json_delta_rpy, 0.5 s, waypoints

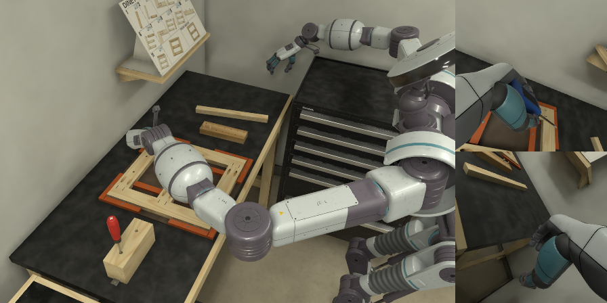R 710 -736 82, 22 -13 -97, 76 64 9, 65, tips 21 15 153, 30 100 155, 6 100 155. L 965 134 199, 10 -81 -58, -91 -31 28, 35, tips 19 -30 153, 29 -86 155, 7 -86 153. Base. Camera 283 1099 1154, 27 -70 -66, -92 -38 3

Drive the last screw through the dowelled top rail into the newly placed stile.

{"right": {"position": {"x": -0.4, "y": 0.2, "z": -0.5}, "thumb": {"thumb_x": 0.0, "thumb_y": 0.1, "thumb_z": 0.0}, "middle": {"middle_x": 0.0, "middle_y": 0.7, "middle_z": -0.1}}, "left": {"position": {"x": 67.1, "y": 96.4, "z": -62.2}, "rotation": {"roll": -17.3, "pitch": 1.5, "yaw": -1.6}, "grip": 0.17, "thumb": {"thumb_x": 3.4, "thumb_y": -37.7, "thumb_z": -12.8}, "index": {"index_x": 0.5, "index_y": 22.7, "index_z": -7.1}, "middle": {"middle_x": -0.2, "middle_y": 16.6, "middle_z": -6.1}}, "base": {"forward": 0.0, "left": 0.1, "turn_left": 0.0}}
